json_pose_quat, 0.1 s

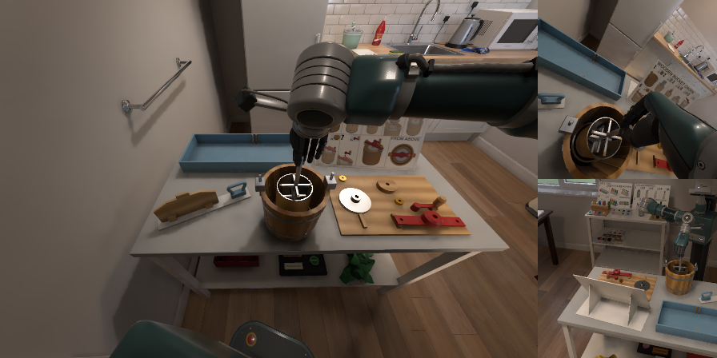R 462 72 262, 1 -1 -100, 99 13 1, 0, tips 14 37 125, 21 48 124, 3 56 126, -13 47 122, -28 49 109. Base. Camera 129 25 540, 64 23 -73, 34 -94 0
{"arm": {"position": [0.462, 0.072, 0.262], "rotation": [0.004, 0.658, 0.753, 0.000], "gripper": 0.000, "thumb": [0.014, 0.037, 0.125], "index": [0.021, 0.048, 0.124], "middle": [0.003, 0.056, 0.126], "ring": [-0.013, 0.047, 0.122], "little": [-0.028, 0.049, 0.109]}, "base": [0.000, 0.000, 0.000]}

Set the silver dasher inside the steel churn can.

{"arm": {"position": [0.462, 0.071, 0.244], "thumb": [0.011, 0.047, 0.121], "index": [0.021, 0.045, 0.123], "middle": [0.004, 0.047, 0.122], "ring": [-0.013, 0.048, 0.122], "little": [-0.028, 0.050, 0.109]}}
